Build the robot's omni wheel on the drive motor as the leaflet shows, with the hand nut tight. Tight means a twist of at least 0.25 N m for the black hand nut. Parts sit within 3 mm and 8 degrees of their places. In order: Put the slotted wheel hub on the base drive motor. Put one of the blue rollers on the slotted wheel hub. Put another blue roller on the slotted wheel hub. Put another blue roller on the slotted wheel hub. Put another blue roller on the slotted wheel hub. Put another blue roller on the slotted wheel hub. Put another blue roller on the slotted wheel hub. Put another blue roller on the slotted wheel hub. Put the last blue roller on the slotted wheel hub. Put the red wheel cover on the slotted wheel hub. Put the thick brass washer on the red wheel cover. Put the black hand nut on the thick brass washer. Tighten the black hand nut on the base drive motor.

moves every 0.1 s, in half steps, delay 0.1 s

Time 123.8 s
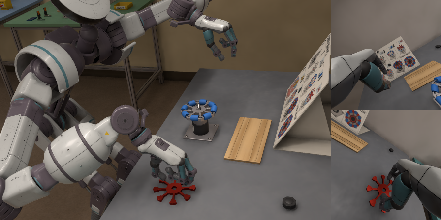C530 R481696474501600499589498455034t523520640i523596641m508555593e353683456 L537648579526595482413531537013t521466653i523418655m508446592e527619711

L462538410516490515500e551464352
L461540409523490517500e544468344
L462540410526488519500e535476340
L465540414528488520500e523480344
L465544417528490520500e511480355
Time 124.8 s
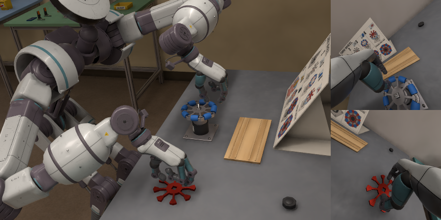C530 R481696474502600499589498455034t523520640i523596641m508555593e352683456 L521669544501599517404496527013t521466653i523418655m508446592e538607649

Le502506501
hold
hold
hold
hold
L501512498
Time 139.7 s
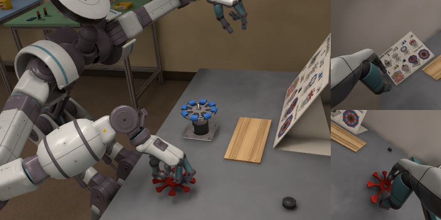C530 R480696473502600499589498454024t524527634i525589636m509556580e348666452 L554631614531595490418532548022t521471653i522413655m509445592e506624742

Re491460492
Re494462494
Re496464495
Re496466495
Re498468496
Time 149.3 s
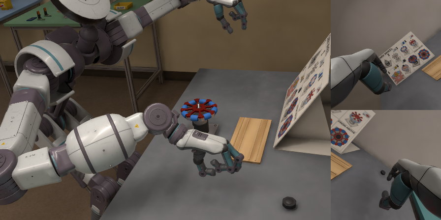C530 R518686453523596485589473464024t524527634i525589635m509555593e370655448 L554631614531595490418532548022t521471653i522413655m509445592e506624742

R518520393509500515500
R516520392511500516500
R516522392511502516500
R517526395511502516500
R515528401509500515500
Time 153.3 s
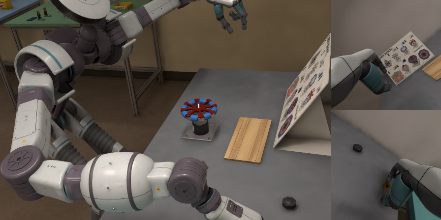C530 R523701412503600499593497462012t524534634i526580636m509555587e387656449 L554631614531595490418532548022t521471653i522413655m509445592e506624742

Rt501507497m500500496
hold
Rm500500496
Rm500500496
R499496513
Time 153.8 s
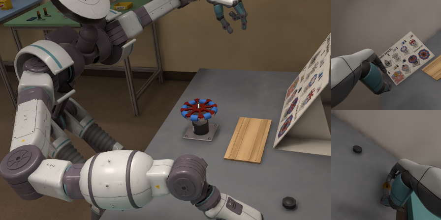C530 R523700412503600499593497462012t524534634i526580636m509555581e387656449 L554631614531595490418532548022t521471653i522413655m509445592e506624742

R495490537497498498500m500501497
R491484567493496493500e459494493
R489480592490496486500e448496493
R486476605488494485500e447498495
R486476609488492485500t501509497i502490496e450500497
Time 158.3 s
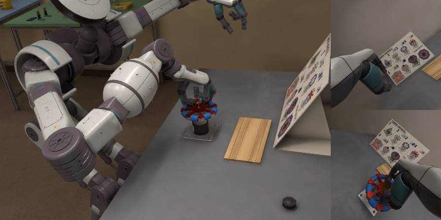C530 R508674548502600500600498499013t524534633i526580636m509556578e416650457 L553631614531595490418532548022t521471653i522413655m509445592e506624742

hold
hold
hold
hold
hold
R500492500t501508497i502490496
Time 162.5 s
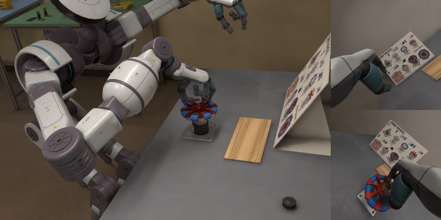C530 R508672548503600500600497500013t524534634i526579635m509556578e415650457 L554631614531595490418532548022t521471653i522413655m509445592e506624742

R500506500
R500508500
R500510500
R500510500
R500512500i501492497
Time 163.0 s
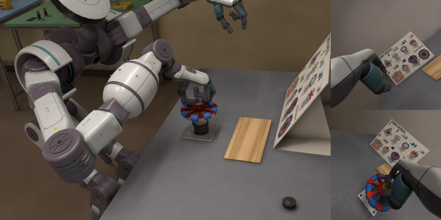C530 R508674548503600500600497500013t524534634i526579635m509556578e415651457 L554631614531595490418532548022t521471653i522413655m509445592e506624742

R500516500t501509496i502491496
R500514500t502510496i502489495
R499508502t501507497i501493497
hold
hold
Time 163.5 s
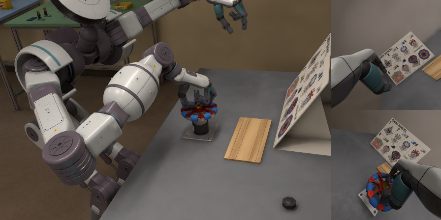C530 R508677548503600501600497499013t524534634i526579635m509556578e415653457 L554631614531595490418532548022t521471653i522413655m509445592e506624742

Rt501508497i502491497
Rt501509496i502490496
Rt501511496i502489495
R500502500t501506498i501494498
Rt500500499i499500500
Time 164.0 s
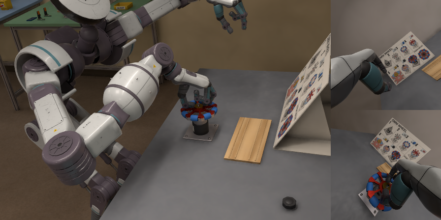C530 R508677548503600501600497499013t524534634i526579635m509556578e415653457 L554631614531595490418532548022t521471653i522413655m509445592e506624742

Rt500499500i500501500
hold
Rt500498500i500502500
Rt500498500
Rt500495500i499506500m500500501
Rt500495500i499507500m500499506
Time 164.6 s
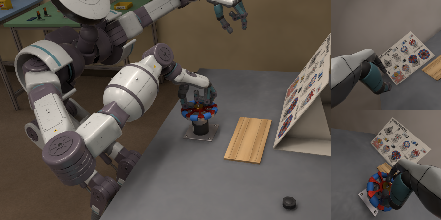C530 R508677548503600500600497500018t524531634i526582635m509556579e415653457 L554631614531595490418532548022t521471653i522413655m509445592e506624742

Rt500498500m500498509
Rm500498509
R500494500m500500507
R500484500m500501505
R500476500
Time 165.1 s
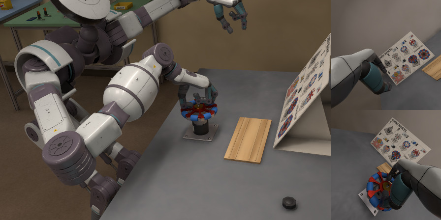C530 R508676548503600500600497500022t524528634i525588635m509554590e415652457 L554631614531595490418532548022t521471653i522413655m509445592e506624742

R500470500m500500502
R500466500e510474504
R500466500e508472503
R500474500
R500488500
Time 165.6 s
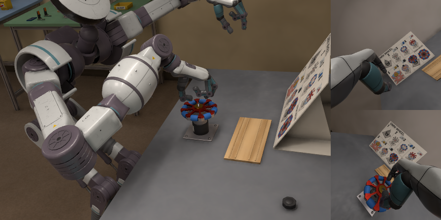C530 R508668548503600500600497500022t524529634i525588635m509554592e416647457 L554631614531595490418532548022t521471653i522413655m509445592e506624742

hold
hold
Rt500499501i500501502m500500501
Rt501493509i500510511m499501514
Rt501480518i501526519m498518542
Rt498466517i506535515m499545556
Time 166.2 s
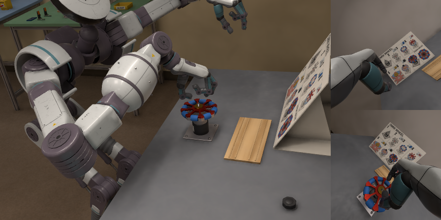C530 R508667548503600500600497500037t525520644i525601648m508556611e416647457 L554631614531595490418532548022t521471653i522413655m509445592e506624742

Rt498467509i508528506m501571544
Rt498479501i507513500m502550521
Rt499492499i504505499m502530502
Rt499496499m501513499
hold
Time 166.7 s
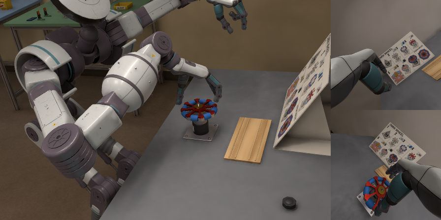C530 R508667548503600500600497500118t522488652i533629654m509623655e416647457 L554631614531595490418532548022t521471653i522413655m509445592e506624742

R506498490497500498500t499503501i500496501m500495500
R516496470496502495500t499508501i500493501m500488500
R526496448495502490500t500511501i500491500m500489500
R533498429493500484500t500511501i500494499m500491500
R539500416491500480500t500510500m500491500e445512479
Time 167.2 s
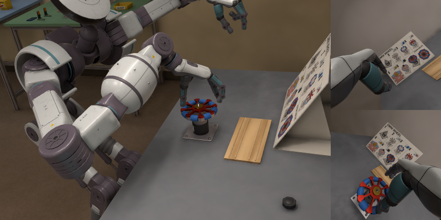C530 R513666538510599496600490499098t522498653i533617656m509616655e411648455 L554631614531595490418532548022t521471653i522413655m509445592e506624742

R541506412491502477500t500510500i500496499m500490500e444514484
R543512413491502477500t500510500i500493500m500489500e444520484
R543516413491502477500t500510500i500490500m500489500e448522489
R543522413491502480500t500510500i500490500m500489500
R543522413493500484500t500509500i500490500m500495500
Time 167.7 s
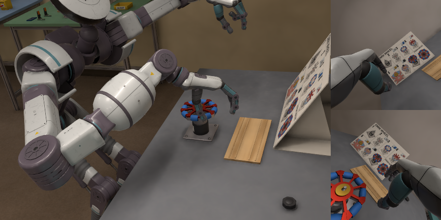C530 R524668517526596489596473499072t522511654i533608655m509601655e397653451 L554631614531595490418532548022t521471653i522413655m509445592e505624742

R544526412495500490500t500509500i500490500m500495500
R547524411495500492500t500499500i500500499m500498500e479512496
R546526413t500506499i500497499m500493499e489506498
R547524414502500501500t500500499i500497500m500499500e500502500
R548524412503500507500t500503500e517496503
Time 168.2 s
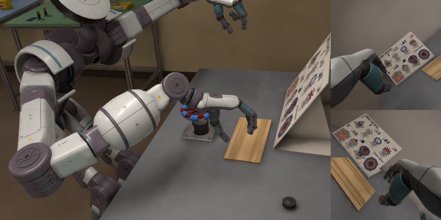C530 R536675493532594486595468500055t522520653i533599654m509593654e393656450 L554631614531595490418532548022t521471653i522413655m509445592e506624742

R548524412504500512500t500502500i500499500m500501500
R548526412507500516500t500511499i500496500m500495499
R549524411507500519500t500501500i500499500m500499500
R551524412509498520500t500498500i500499500m500502500
R551524412508498521500
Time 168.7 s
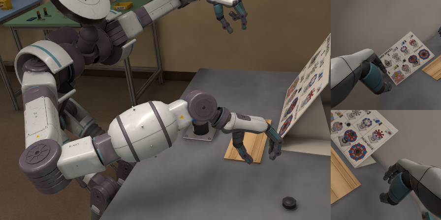C530 R550682468517598493599483500048t522524653i533594655m509592654e405654453 L554631614531595490418532548022t521471653i522413655m509445592e506624742

R548528412508500521500m500502500e574484525
R547528414506500520500e578482530
R539530427505500515500
R530536448504500509500
R518528468
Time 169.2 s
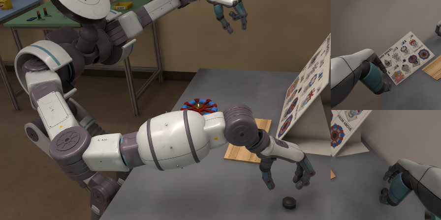C530 R560689449501600500600499501052t521522653i533594655m509594654e424652461 L554631614531595490418532548022t521471653i522413655m509445592e506624742

hold
R499500497497502501500
R499498502
hold
hold
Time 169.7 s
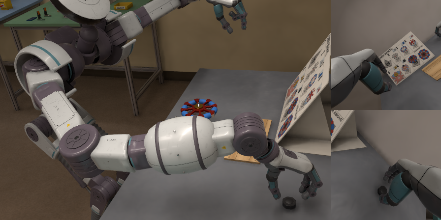C530 R561692446500600500600500500052t521522653i533594655m509594654e425652462 L554631614531595490418532548022t521471653i522413655m509445592e506624742

hold
hold
R497506498
R493516496
R493524496
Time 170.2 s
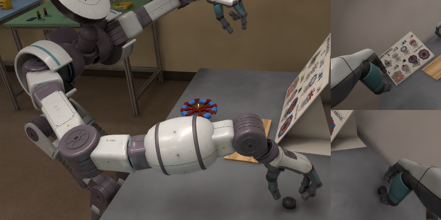C530 R561693446500600500600500500052t521522653i533594655m509594654e424653462 L554631614531595490418532548022t521471653i522413655m509445592e506624742

R497528498
R500524500
R500516500
R500506500
hold
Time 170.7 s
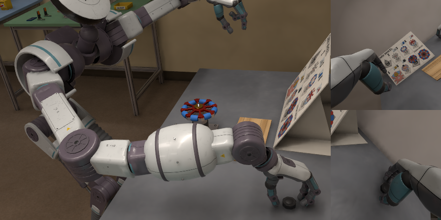C530 R560698446500600500600500500052t521522653i533594655m509594654e424655462 L554631614531595490418532548022t521471653i522413655m509445592e506624742

Rt500501500i500499500m500499500
Rt500505500i500495500m500495500
hold
Ri500495500m500495500
Rt500503500i500495500m500495500
Rt500503500i500495500
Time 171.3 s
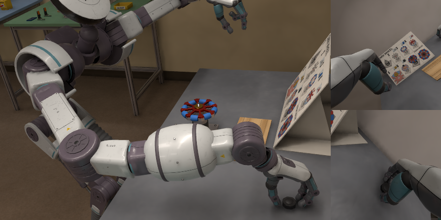C530 R560698446500600500600500500040t522527653i533588655m509588654e424655462 L554631614531595490418532548022t521471653i522413655m509445592e506624742

Rt500503500i500495500m500495500
Rt500503500i500495500m500496500
Rt500503500i500495500m500495500
Rt500504500i500495500m500495500
Rt500499500i500495500m500501500
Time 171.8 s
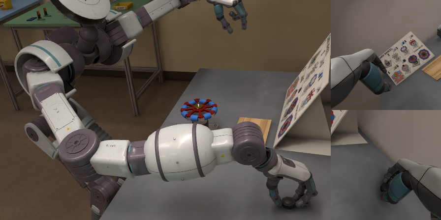C530 R560698446500600500600500500031t522530653i533581655m509582655e424655462 L554631614531595490418532548022t521471653i522413655m509445592e506624742

Rt500502500i500499500m500499500
Rt500508499i500498499m500497499
Rt501512498i500497499m500495499
Rt500509498i500497499m500496499
R500498500t500509498i499496499m500495498
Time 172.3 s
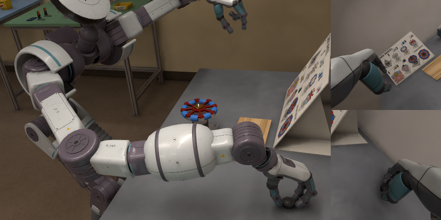C530 R560698446500600500600500500029t522532653i534580655m509582655e424655462 L554631614531595490418532548022t521471653i522413655m509445592e506624742

R500496500
hold
R500498500
Rt500509498
Rt501510498
R499496502500498500500i499495499
R494482513
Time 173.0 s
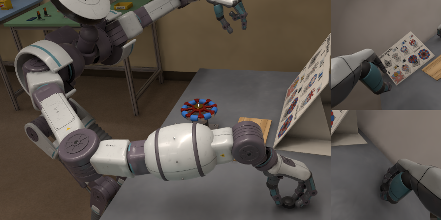C530 R560698446500600500600500500028t522532653i533580655m509582654e424655462 L554631614531595490418532548022t521471653i522413655m509445592e506624742

R485466528499498497500t500511498m500494498
R470458555494496491500i500495498e451488474
R459462576490492486500t500512497e430492468
R451468589487488483500i499494498e423500468
R450474594487484480500e424506474
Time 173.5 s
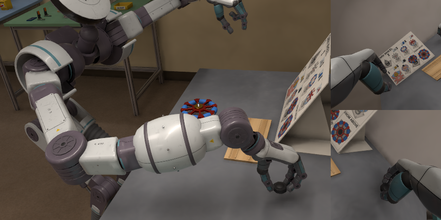C530 R552688461509599492599491506028t522532653i534579654m509582654e410653455 L554631614531595490418532548022t521471653i522413655m509445592e506624742

R450478594487482480500t501512497e433508479
R449476593488482481500e440506483
R449480593490482482500e445508486
R450476591492480483500e453504489
R451476592496480488500e460504492
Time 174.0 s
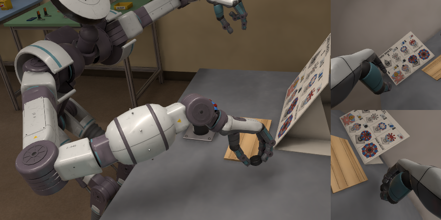C530 R540682485529594483594475524028t522532653i533580654m509582654e394655450 L554631614531595490418532548022t521471653i522413655m509445592e506624742

R452476591499480494500e473498495
R453474589501478498500e483490497
R453472589502476504500e495484497
R456470588505476510500e510480499
R457470587507478516500
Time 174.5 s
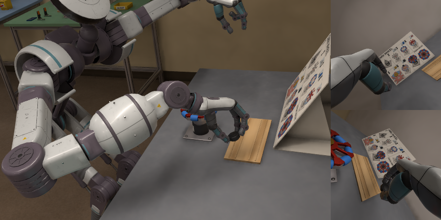C530 R527675509532594489587475542028t522532653i533580654m509582654e390652449 L554631614531595490418532548022t521471653i522413655m509445592e506624742

R460468586506478520500
R459470588506478525500
R462466587505478527500
R461468589506480528500e558466513
R461470589505480527500e560466514
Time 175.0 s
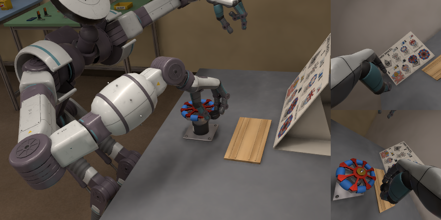C530 R516668530516599497582488556028t522532653i533580654m509582654e401646451 L554631614531595490418532548022t521471653i522413655m509445592e506624742

R463476585503482525500e559472516
R468490570503488518500
R477504552502494511500
R487508528
hold
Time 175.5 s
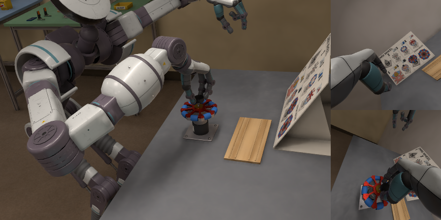C530 R507665549501600500576500564028t522532653i533580654m509582654e410642454 L554631614531595490418532548022t521471653i522413655m509445592e506624742

R500500500
R500500500
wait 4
R499502502
R498504503
R499506502
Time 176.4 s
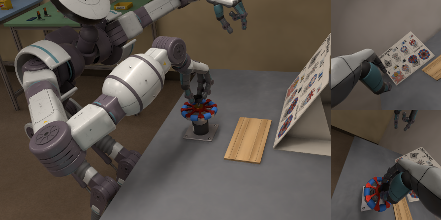C530 R507665549500600500576500564028t522532653i533580654m509582654e410642454 L554631614531595490418532548022t521471653i522413655m509445592e506624742

R500506500
R500506500
R500506500
R500506500
R500506500
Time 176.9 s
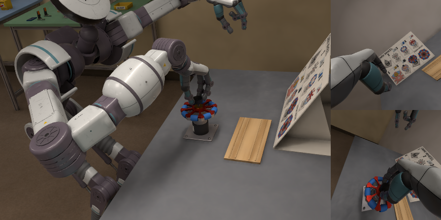C530 R507667549500600500576500564028t522532653i533580654m509582654e410643454 L554631614531595490418532548022t521471653i522413655m509445592e506624742

R500504500
R500504500
R500506500
R500508500
hold
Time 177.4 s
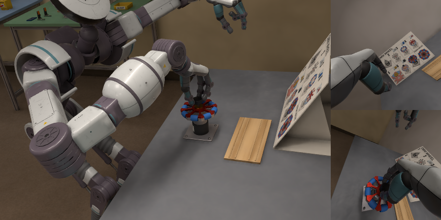C530 R507668549501600500576499564028t522532653i533579654m509581654e410644454 L554631614531595490418532548022t521471653i522413655m509445592e506624742

hold
R501500498
hold
R500502500
hold
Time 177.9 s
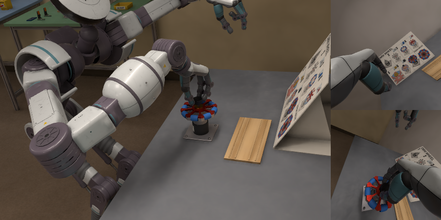C530 R507667549501600500576500564028t522532653i533579654m509582654e410644454 L554631614531595490418532548022t521471653i522413655m509445592e506624742

hold
hold
hold
R500504500
R500506500
hold
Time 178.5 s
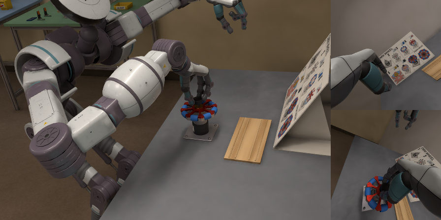C530 R506668549501600500576499564028t522532653i533579654m509581654e410644454 L554631614531595490418532548022t521471653i522413655m509445592e506624742

R500506500
hold
R501504498
R499502497
R498502499
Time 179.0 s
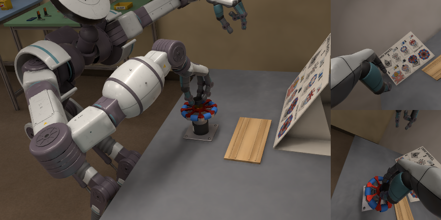C530 R506667549501600500576499565028t522532653i533579654m509582654e410644454 L554631614531595490418532548022t521471653i522413655m509445592e506624742

R501500503
hold
R501504503
R500506500
hold
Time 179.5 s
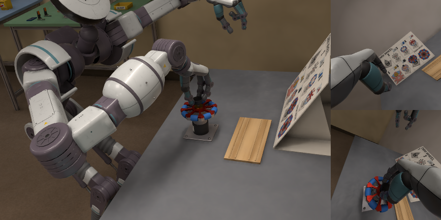C530 R506668549501600500576499564028t522532653i533579654m509581654e410644454 L554631614531595490418532548022t521471653i522413655m509445592e506624742

hold
R501504498
R504502498
Rt499512497i500495499
R502500497
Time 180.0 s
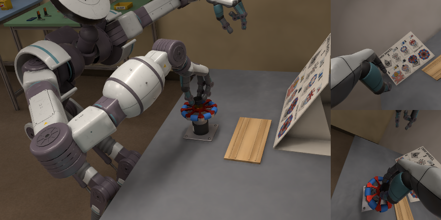C530 R507667549500600500576500565028t522532653i534579654m509582654e410644454 L554631614531595490418532548022t521471653i522413655m509445592e506624742

R499500494
R499502497
R500504500
R500506500m499493497
R500506500
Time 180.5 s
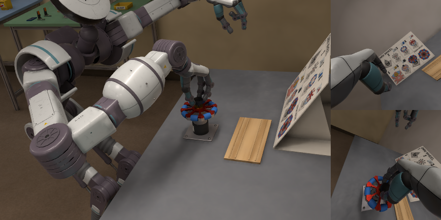C530 R507668549501600500576499565027t521533653i534579654m509582654e410644454 L554631614531595490418532548022t521471653i522413655m509445592e506624742

R499508502
hold
R498502499t502511498
R498504499
R500506500
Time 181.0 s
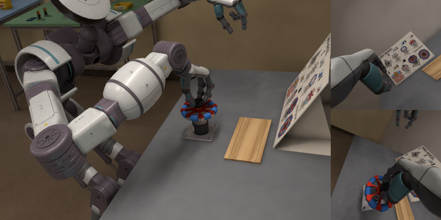C530 R507669549501600500576499565027t521533653i534579654m508582654e410645454 L554631614531595490418532548022t521471653i522413655m509445592e506624742

R500508500
R500510500
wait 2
R500508500501500503500
hold
R501508498
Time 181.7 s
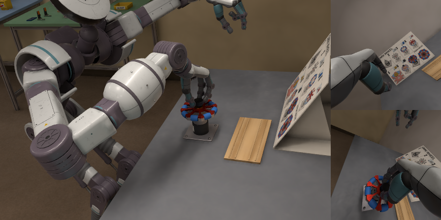C530 R507669549500600500576500565027t521533653i534579654m508582654e410645454 L554631614531595490418532548022t521471653i522413655m509445592e506624742

R500500500500500500500
hold
hold
hold
hold
R501500498500506500500t502515496i498493498m500491497
